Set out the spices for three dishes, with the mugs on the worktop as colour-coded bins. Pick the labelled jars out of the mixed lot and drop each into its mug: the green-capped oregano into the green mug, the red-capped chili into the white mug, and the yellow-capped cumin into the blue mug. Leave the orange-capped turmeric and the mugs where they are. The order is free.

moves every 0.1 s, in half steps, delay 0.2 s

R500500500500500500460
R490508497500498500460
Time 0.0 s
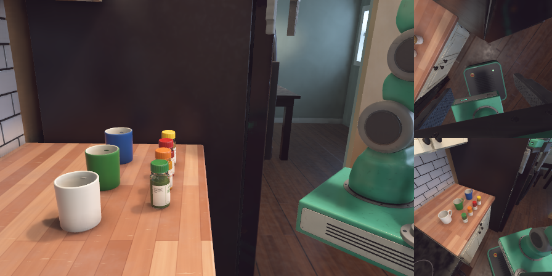C518 R553493489500600500568500573110e604464422

R473520491502494502460
R448538484505486505500
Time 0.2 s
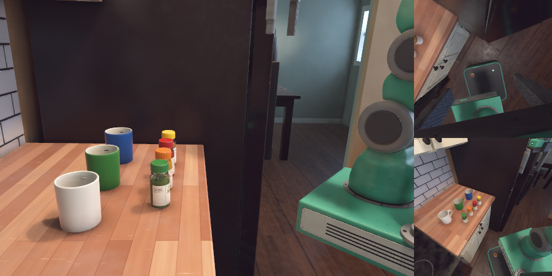C518 R553493489500600500568500573110e604464422

R425554477507482507460
R412562473509480509500
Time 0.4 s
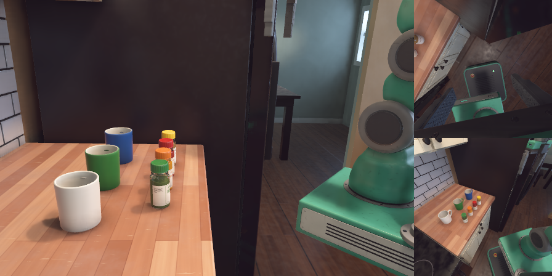C518 R551494489500600500567500574102e604465422

R404570470509478509500
R404568470507480511500
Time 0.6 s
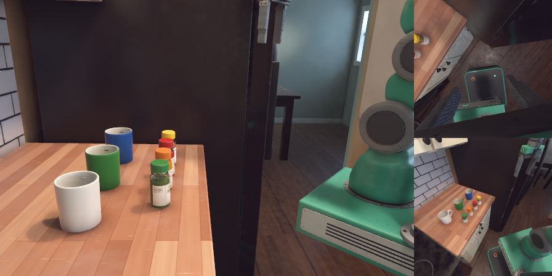C518 R543501486497600503561499579079e605465421

R402572470506480513500
R400572470506482513500
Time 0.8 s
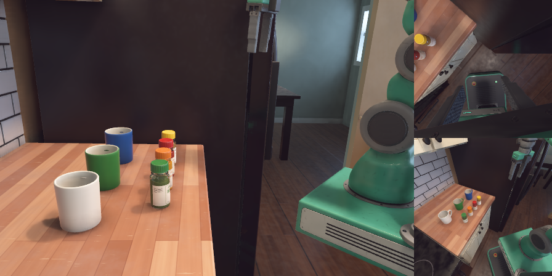C518 R536506484495600506557498582066e605465421

R399572468508482513500
R399572464508484513500
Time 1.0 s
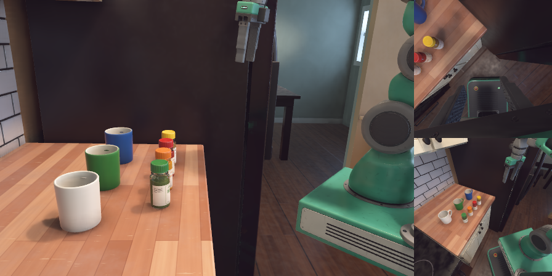C518 R527512481492599507552498586062e604466421

R399570468506486513500
R399572468504488514500
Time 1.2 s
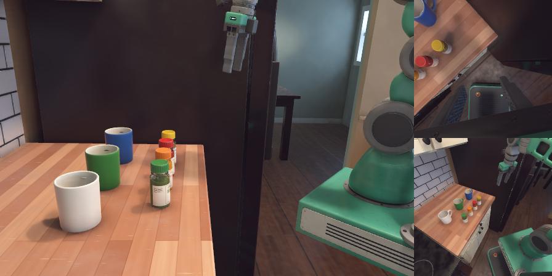C518 R517519478487599508547498588062e602466422

R400570470504488516500
R402572470504488516500
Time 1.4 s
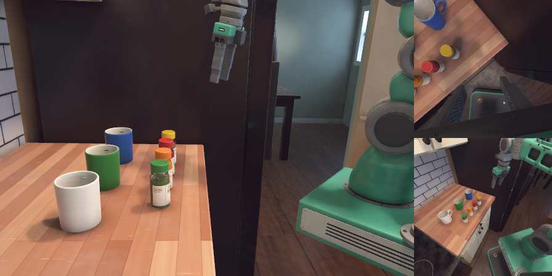C518 R506528475483598510542498591062e600467423

R404570470504490516500
R402572470504490514500
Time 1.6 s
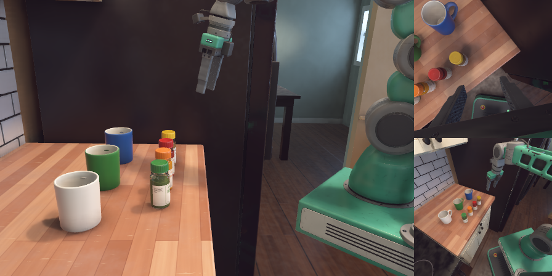C518 R498533472479597510539498592062e596467425

R404568472504492514500
R418558476501494512500
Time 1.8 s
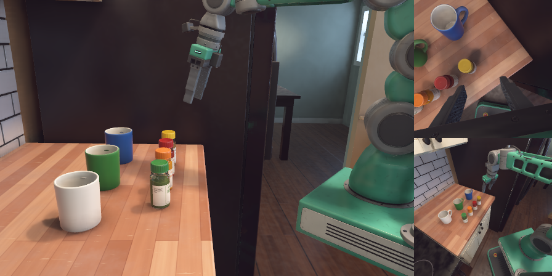C518 R487541469474596511535499594062e592469426

R435546482501496512500
R460528489
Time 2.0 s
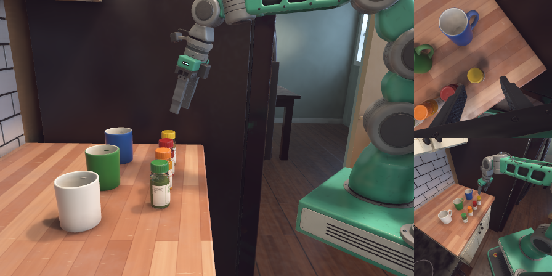C518 R480546467471595511533499594062e586470427

R481512494501498506500
hold
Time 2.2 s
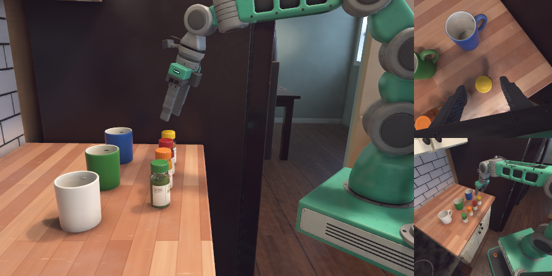C518 R473551465468594511532500595062e582472428

hold
hold
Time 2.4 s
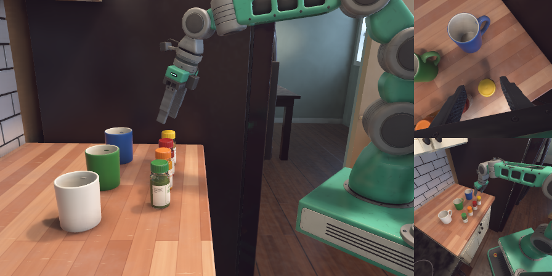C518 R471553464467594511532500595062e581473428

R502512504
R505528505
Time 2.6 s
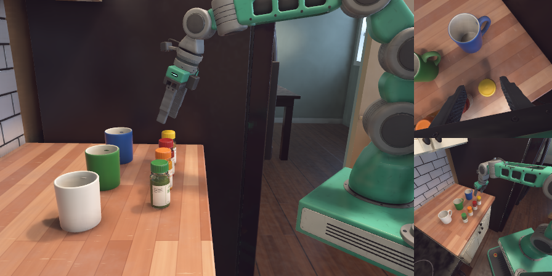C518 R471553464466593511531500595062e581472428

R505544507500502500500
R501550506
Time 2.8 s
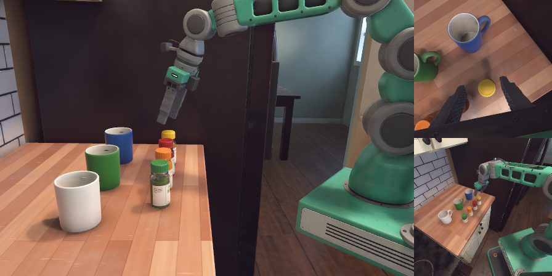C518 R471554464466593511531500595062e581472428

R499546504
R496534502500500500460
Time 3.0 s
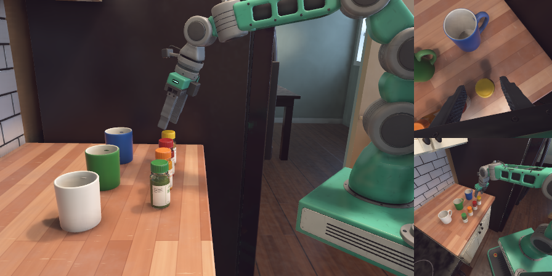C518 R472558465466593511532500595062e581473428

R498520502500500500460
R498512502500500500460
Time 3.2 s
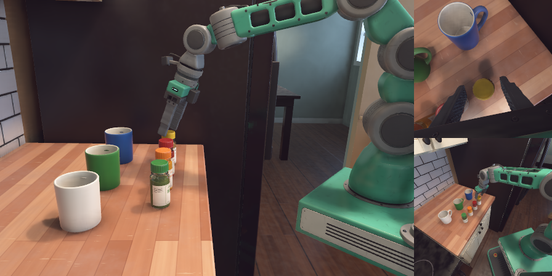C518 R471563465466593511532500595062e579474429

hold
hold
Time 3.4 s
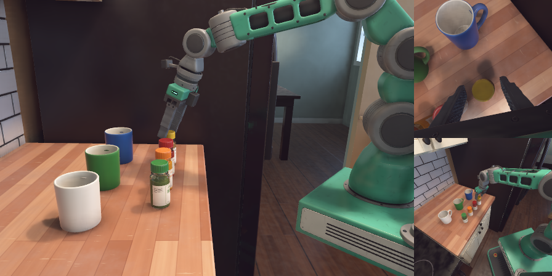C518 R471564465466593511532500595062e579474429

R500500500500500500460
R500500500500500500460
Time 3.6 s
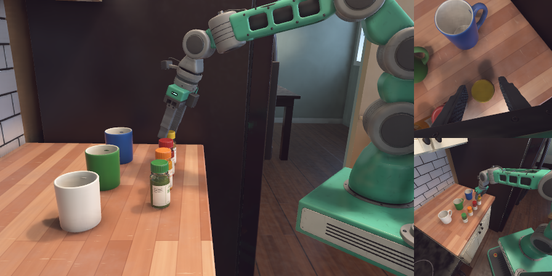C518 R471565466466593511532500595053e578474429

R500500500500500500460
hold
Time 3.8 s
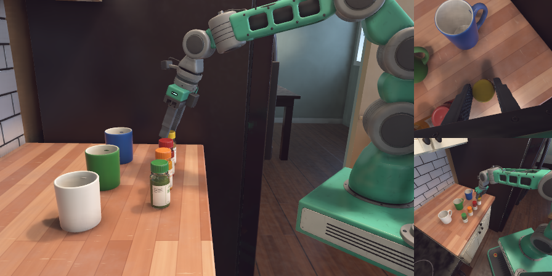C518 R471565466466593511532500595040e578474429

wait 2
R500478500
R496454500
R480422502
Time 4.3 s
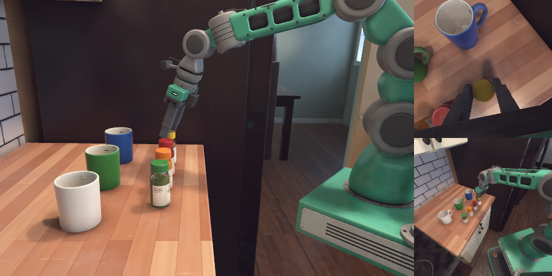C518 R471565466466593511532500595038e578474429

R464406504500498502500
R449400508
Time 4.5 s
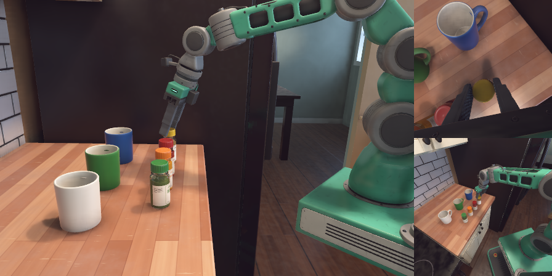C518 R471561466466593511532500595038e579474429

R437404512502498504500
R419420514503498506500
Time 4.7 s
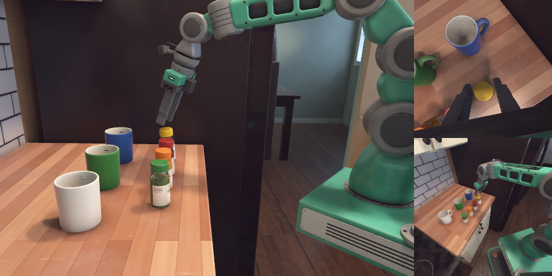C518 R469555466466593511532500595039e578474429

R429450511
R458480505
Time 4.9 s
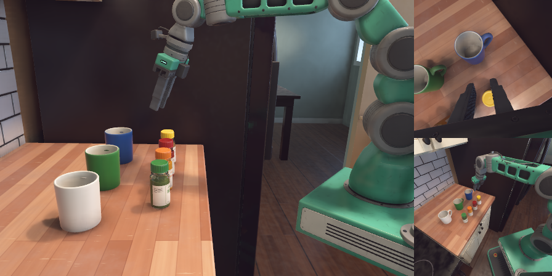C518 R462543467465593512531500595023e574474430

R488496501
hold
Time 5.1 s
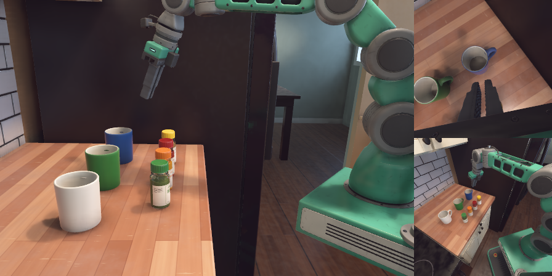C518 R454537468463592512531500595005e568477432

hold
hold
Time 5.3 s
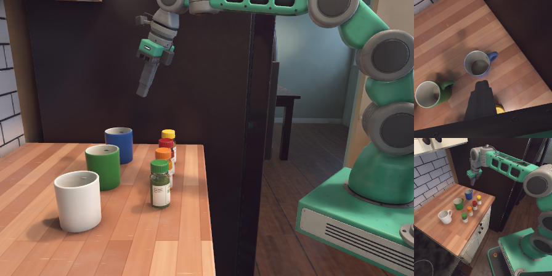C518 R453537468463592512531500595000e567478432

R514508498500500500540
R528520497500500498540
